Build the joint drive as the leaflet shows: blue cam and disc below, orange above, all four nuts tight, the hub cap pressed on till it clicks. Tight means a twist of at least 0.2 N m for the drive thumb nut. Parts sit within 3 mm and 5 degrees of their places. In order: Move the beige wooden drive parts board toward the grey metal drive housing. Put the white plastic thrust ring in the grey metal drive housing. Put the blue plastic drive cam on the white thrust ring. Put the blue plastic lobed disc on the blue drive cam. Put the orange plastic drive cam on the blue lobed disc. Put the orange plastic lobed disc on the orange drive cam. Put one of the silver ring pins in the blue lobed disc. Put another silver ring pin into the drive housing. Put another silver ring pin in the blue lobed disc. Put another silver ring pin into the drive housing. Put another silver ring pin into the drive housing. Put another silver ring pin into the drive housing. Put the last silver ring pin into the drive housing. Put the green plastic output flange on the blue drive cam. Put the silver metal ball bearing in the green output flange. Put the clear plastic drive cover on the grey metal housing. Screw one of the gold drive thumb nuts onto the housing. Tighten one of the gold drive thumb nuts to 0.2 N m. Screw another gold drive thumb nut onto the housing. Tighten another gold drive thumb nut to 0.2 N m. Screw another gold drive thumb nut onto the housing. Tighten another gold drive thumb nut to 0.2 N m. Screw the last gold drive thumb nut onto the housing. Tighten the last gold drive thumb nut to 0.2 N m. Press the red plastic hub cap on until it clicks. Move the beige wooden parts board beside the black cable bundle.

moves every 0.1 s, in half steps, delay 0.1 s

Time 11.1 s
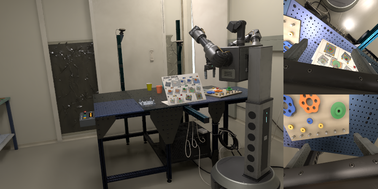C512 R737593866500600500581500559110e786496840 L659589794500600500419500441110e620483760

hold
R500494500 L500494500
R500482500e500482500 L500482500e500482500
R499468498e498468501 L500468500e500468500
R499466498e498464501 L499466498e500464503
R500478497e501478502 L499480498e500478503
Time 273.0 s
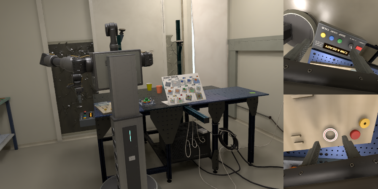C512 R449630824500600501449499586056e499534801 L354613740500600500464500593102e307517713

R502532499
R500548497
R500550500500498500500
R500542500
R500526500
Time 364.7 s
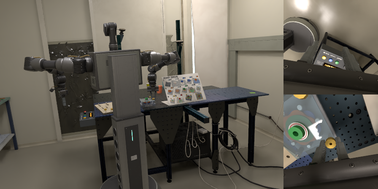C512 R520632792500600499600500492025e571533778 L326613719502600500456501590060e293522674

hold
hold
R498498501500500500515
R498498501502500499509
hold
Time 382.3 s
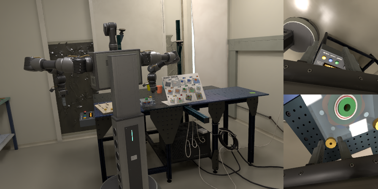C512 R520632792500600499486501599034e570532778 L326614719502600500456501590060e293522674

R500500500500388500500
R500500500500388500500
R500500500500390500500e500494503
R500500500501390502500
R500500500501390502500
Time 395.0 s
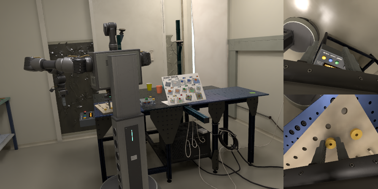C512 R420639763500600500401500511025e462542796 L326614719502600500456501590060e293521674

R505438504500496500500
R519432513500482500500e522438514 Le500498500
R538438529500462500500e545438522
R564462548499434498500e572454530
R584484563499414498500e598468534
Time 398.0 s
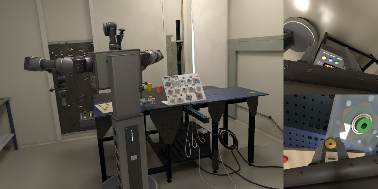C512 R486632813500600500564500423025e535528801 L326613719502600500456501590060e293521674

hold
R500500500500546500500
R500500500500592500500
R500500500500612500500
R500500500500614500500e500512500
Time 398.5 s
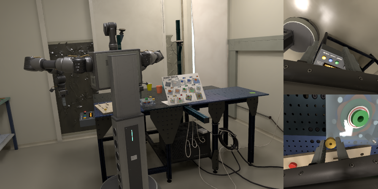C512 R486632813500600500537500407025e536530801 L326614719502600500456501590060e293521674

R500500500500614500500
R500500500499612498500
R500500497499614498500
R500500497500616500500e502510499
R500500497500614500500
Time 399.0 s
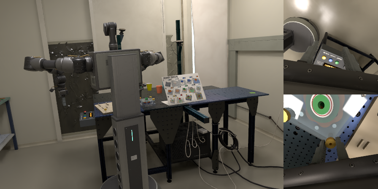C512 R486632813500600500439500421025e537533800 L326614719502600500456501590060e293521674

R500500497500614500500
R500500497500614500500
R498500497500614500500e502510499
R498500497500612500500
R498500497500614500500
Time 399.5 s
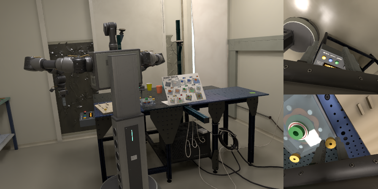C512 R486632813500600500401500512025e538536799 L326614719502600500456501590060e293521674

R498500497500614500500e502506499
R498500497500614500500
R498500497500612500500
R498500497498612501500
R496500498498614501500
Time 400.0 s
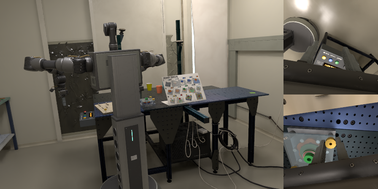C512 R486632813501600500460500591025e539538799 L326613719502600500456501590060e293521674

R496500498500614500500e502506499
R496500498500612500500e497494502
R496500498500612500500e497492502
R497500500500614500500
R497500500500614500500e502504499
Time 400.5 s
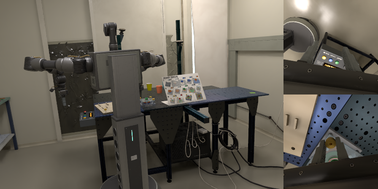C512 R486632813501600500558500582025e539539799 L326613719502600500456501590060e293521674

R497500500501612502500
R497500500501606502500
R497500500500568500500
R497500500500526500500
hold
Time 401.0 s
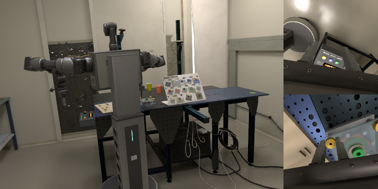C512 R486632813500600500600500505025e540541798 L326613719502600500456501590060e293521674

hold
R497500500500500500514
R497500500500500500508
hold
hold
R500500500500490500500
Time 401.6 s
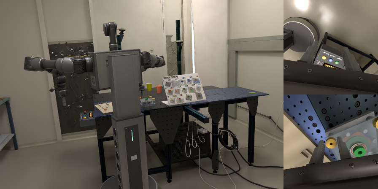C512 R486632813500600500600500503033e539541798 L326613719502600500456501590060e293521674

R503500500500452500500
R503500500500412500500e501486502
R502500499500392500500
R497498500500386500500
R499500498500386500500
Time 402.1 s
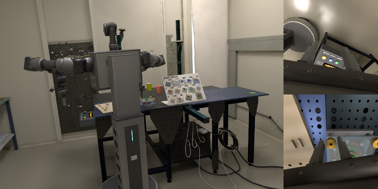C512 R486632813500600500585500553033e539539799 L326613719502600500456501590060e293521674

R500500500498386501500e495486503
R501500502500386500500
R500498500500384500500
R499498498500386500500
R500500500500386500500
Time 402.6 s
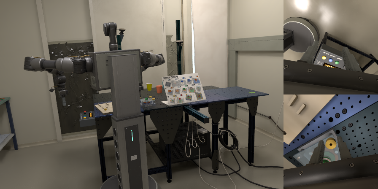C512 R486632813500600500497500600033e539537799 L326613719502600500456501590060e293521674

R500500500500386500500e497486502
R500500500500386500500
R500498500500386500500
R502500499500388500500e498490501
R500500500500386500500
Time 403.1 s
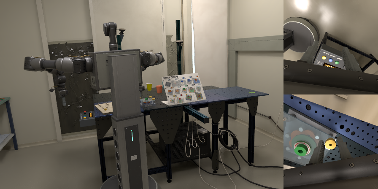C512 R486632812500600500413500549033e537534800 L326613719502600500456501590060e293521674

R500498500500386500500
R502500499500386500500e498486501
R500500500498386501500
R500498500498386501500
R500498500500386500500e492486503
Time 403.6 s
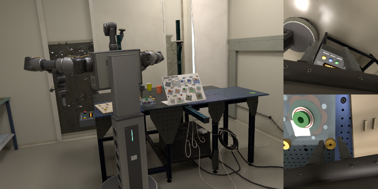C512 R486632812500600500414500449033e536531800 L326614719502600500456501590060e293521674

R500500500501386502500
R500500500500386500500
R502500499500388500500e494488502
R500498500500386500500e498496501
R500498500500386500500
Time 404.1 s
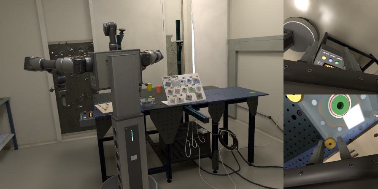C512 R486632812500600500500500400033e535528801 L326614719502600500456501590060e293521674

R500500500498386501500
R500500500498388501500
R500500500500394500500
R500500500500432500500
R500500500500474500500
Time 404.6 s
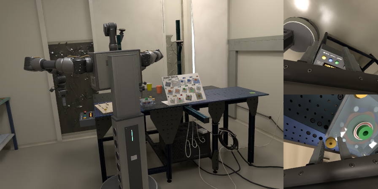C512 R486632813500600500585500447033e534527801 L326613719502600500456501590060e293521674

hold
hold
R500500500500500500481
hold
hold
hold
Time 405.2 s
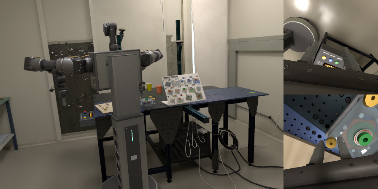C512 R486632813500600500590500457026e534527801 L326613719502600500456501590060e293521674

hold
hold
R500498500500508500500
R500498500500546500500
R500498500500588500500
R500500500500610500500e506508498
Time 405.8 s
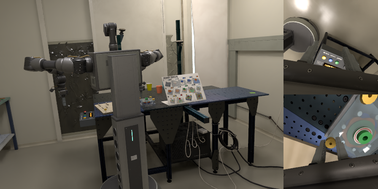C512 R486632813500600500584500446024e534527801 L326614719502600500456501590060e293521674

R500500500500614500500
R500500500502614499500
R500498500500614500500
R499498498500612500500
R499500498500614500500e500510500
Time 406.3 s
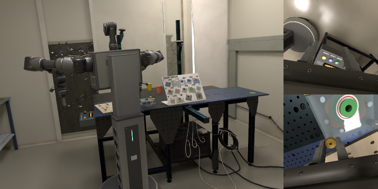C512 R486632813500600500498500400024e536530800 L326614719502600499456501590060e293521674

R499498498500612500500
R499498498500612500500
R499498498500614500500
R499498498500614500500e502510499
R499498498500614500500
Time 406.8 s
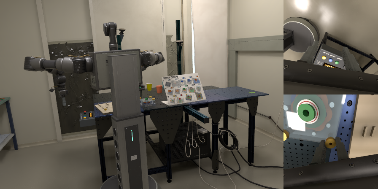C512 R486632813500600500413500450024e538534800 L326613719502600500456501590060e293521674

R499498498500614500500
R498498497500614500500e502508499
R498498497500614500500
R498498497500612500500
R498498497500614500500
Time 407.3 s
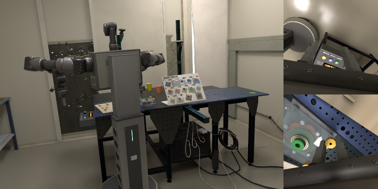C512 R486632813500600500413500549024e539536799 L326613719502600500456501590060e293521674

R498498497498614501500e502506499
R498498497498614501500
R496498498500614500500
R496498498500612500500
R496498498498614501500
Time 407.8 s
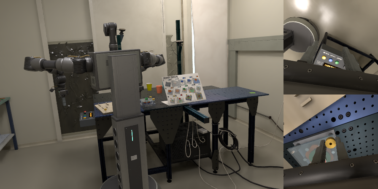C512 R486632813500600500498500600024e539539799 L326613719502600500456501590060e293521674

R497498500498614501500e498496501
R497498500500612500500e495486503
R497498500500614500500
R497498500500614500500
R497498500501606502500e502506499
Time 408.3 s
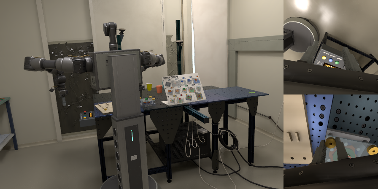C512 R486632813500600500585500553024e539539799 L326613719502600500456501590060e293521674

R497498500501568502500
R497498500500526500500
hold
hold
R497498500500500500514
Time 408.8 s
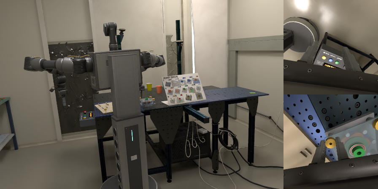C512 R486632813500600500600500505024e539540798 L326613719502600500456501590060e293521674

R497498500500500500509
hold
hold
hold
hold
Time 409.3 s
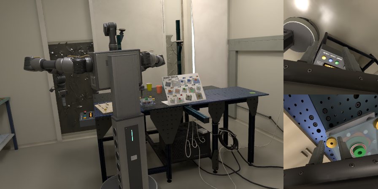C512 R486632813500600500600500505033e539540799 L326614719502600500456501590060e293521674

R502500499500492500500
R502500499500454500500
R500500500500412500500
R500500500500390500500
R500500500500388500500e497488502
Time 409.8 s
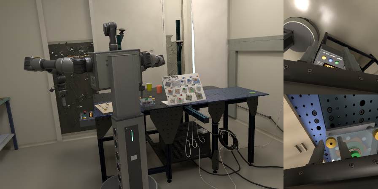C512 R486632812500600500593500536033e539539799 L326614719502600500456501590060e293521674

R500500500500386500500
R500498500500386500500
R500500500500384500500e497490502
R500500500498386501500
R500500500498386501500
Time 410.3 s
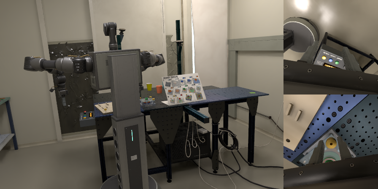C512 R486632812500600500517500599033e539537799 L326614719502600500456501590060e293521674

R500498500500386500500e495484503
R500498500501386502500
R500498500501388502500
R502500499500386500500
R500500500500386500500e491486504
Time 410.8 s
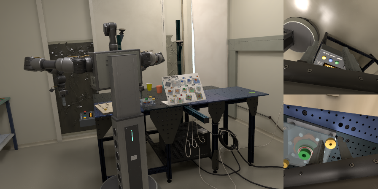C512 R486632812500600500424500565033e538534800 L326614719502600500456501590060e293521674

R500500500500386500500
R501500502500386500500
R500500500500386500500
R500498500501386502500e493486505
R502500499501386502500
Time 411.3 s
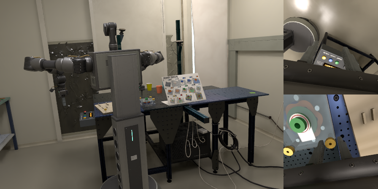C512 R486632813500600500405500468033e536531800 L326614719502600500456501590060e293521674

R500498500500388500500
R500500500500386500500
R500500500500386500500
R500500500500386500500
R500500500500386500500e498500501
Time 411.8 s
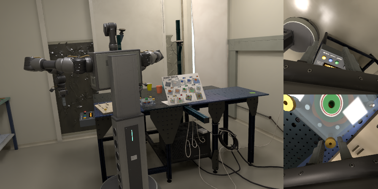C512 R486632813500600500479500402033e535528801 L326613719502600500456501590060e293521674

R500500500500386500500
R502500499500386500500
R502500499500386500500
R500498500500394500500
R500498500500434500500
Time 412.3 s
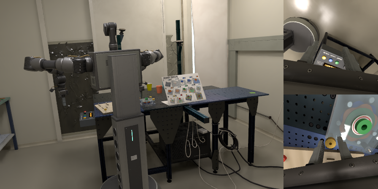C512 R486632813500600500574500433033e535527801 L326614719502600500456501590060e293521674

R500500500500474500500
R500500500
hold
hold
R499500498500500500480
hold
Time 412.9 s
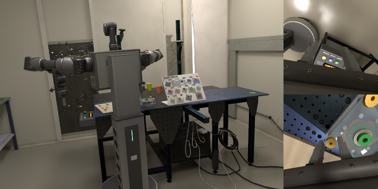C512 R486631813500600500591500458033e534526801 L326613719502600500456501590060e293521674

hold
hold
hold
hold
R500500500500526500500e498496501 Le500498500
R500500500500570500500
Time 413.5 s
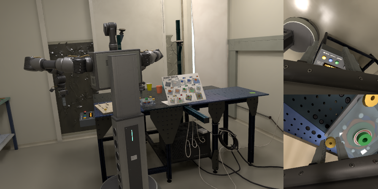C512 R486632812500600500591500458024e534526801 L326613719502600500456501590060e293521674

R500500500500602500500
R500500500500612500500
R500500500500614500500
R500500500500612500500e506510498
R500500500500614500500
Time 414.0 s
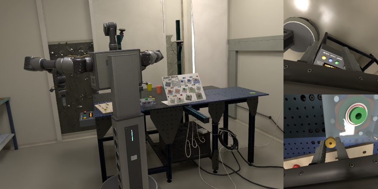C512 R486632813500600500529500404024e535529801 L326613719502600500456501590060e293521674

R502500499500614500500
R502500499500614500500
R500500497500614500500e502508499
R500500497500616500500
R500500497500614500500
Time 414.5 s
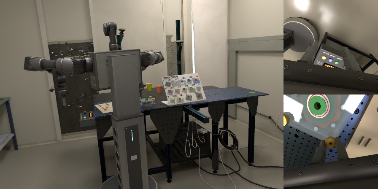C512 R486632813500600500432500426024e537532800 L326613719502600500456501590060e293521674

R500500497500614500500
R499500496500614500500e502510499
R499500496500614500500
R498500497500614500500
R498500497500614500500
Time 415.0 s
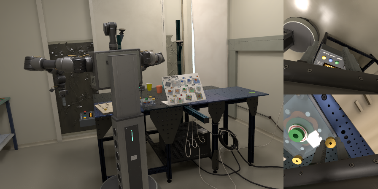C512 R486632813500600500402500520024e538535800 L326614719502600500456501590060e293521674

R498500497500614500500e500506500
R498500497500612500500
R498500497498612501500
R496500498498614501500
R496500498500614500500
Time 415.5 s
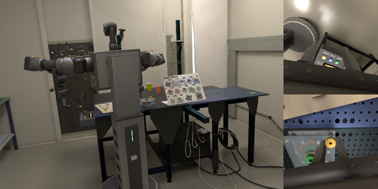C512 R486632813500600500468500595024e539537799 L326613719502600500456501590060e293521674

R496500498500614500500e502506499
R496500498500614500500
R496500498500614500500e500500500
R497500500501614502500e497490502
R497500500501614502500
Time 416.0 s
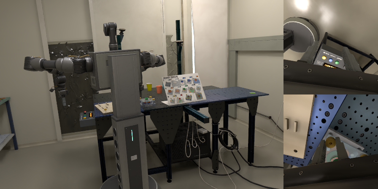C512 R486632812501600500565500576024e539539799 L326613719502600500456501590060e293521674

R497500500500612500500
R497500500500588500500
R498498501500544500500
hold
hold
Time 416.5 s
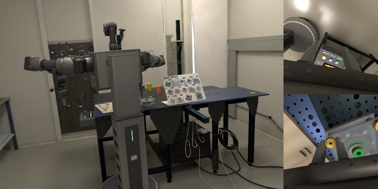C512 R486632812500600500600500505024e539540798 L326613719502600500456501590060e293521674

R498498501500500500514
R498498501500500500509
hold
hold
R500500500500492500500
